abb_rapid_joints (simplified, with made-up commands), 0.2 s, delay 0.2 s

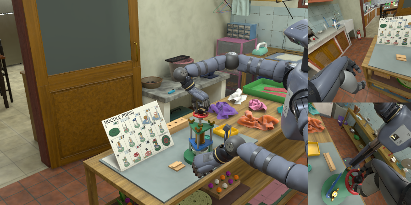R joints 96 25 -101 69 125 -111 -132, 511 -162 295, 0 0 -100, -100 2 0, 18, tips 15 24 124, 15 70 125, 6 43 74, -10 41 66, -22 39 59. L joints -18 73 10 130 58 -52 58, 441 300 234, 7 -42 -91, -99 -17 0, 15, tips 15 -26 124, 15 -68 125, 7 -43 74, -10 -40 66, -22 -39 59. Torso joints 787. Base. Camera 317 1412 978, 25 -89 -37, -97 -26 -3
T_ROB_R: MoveAbsJ [96.3,24.7,-100.9,69.0,124.8,-110.6,-132.1], v10, fine, tool0;
T_ROB_R: g_MoveTo 17.7;
T_ROB_R: Set_thumb [15.3,24.0,124.0];
T_ROB_R: Set_index [15.4,70.1,125.0];
T_ROB_R: Set_middle [6.3,43.5,73.7];
T_ROB_R: Set_ring [-9.9,40.5,65.8];
T_ROB_R: Set_little [-21.7,38.9,59.2];
T_ROB_L: MoveAbsJ [-18.5,72.8,10.0,130.3,57.7,-52.1,58.3], v10, fine, tool0;
T_ROB_L: g_MoveTo 15.1;
T_ROB_L: Set_thumb [15.0,-25.6,124.1];
T_ROB_L: Set_index [15.2,-68.0,125.5];
T_ROB_L: Set_middle [6.6,-43.5,73.7];
T_ROB_L: Set_ring [-9.6,-39.9,66.1];
T_ROB_L: Set_little [-21.6,-39.1,59.2];
Set_torso [786.9];
Set_base [0.0,0.0,0.0];

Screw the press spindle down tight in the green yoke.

T_ROB_R: MoveAbsJ [96.4,24.7,-101.0,69.1,124.8,-110.6,-131.9], v10, fine, tool0;
T_ROB_R: g_MoveTo 12.7;
T_ROB_R: Set_thumb [15.3,26.7,124.0];
T_ROB_R: Set_index [15.5,65.9,125.0];
T_ROB_R: Set_middle [6.2,43.6,73.9];
T_ROB_R: Set_ring [-9.9,40.6,65.9];
T_ROB_R: Set_little [-21.5,38.8,59.2];
T_ROB_L: MoveAbsJ [-18.6,72.7,10.1,130.4,57.7,-52.2,58.2], v10, fine, tool0;
T_ROB_L: g_MoveTo 15.3;
T_ROB_L: Set_thumb [15.3,-26.0,123.9];
T_ROB_L: Set_index [15.3,-67.5,125.3];
T_ROB_L: Set_middle [6.6,-43.5,73.9];
T_ROB_L: Set_ring [-9.7,-39.9,66.1];
T_ROB_L: Set_little [-21.4,-39.1,59.3];
Set_base [-0.1,0.1,0.0];
